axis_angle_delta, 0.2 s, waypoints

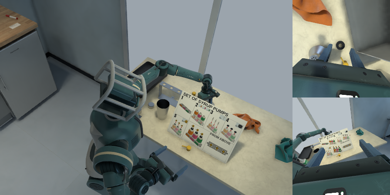R 320 -211 444, 64 73 -23, 75 -67 -3, 110. L 555 396 98, 12 -24 -96, -85 -53 3, 56. Base. Camera 238 -767 1420, -5 67 -74, 100 9 1

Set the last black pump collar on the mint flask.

left position: 0.0 0.0 -2.6; rotation: -0.30 -0.36 -0.88 6.8
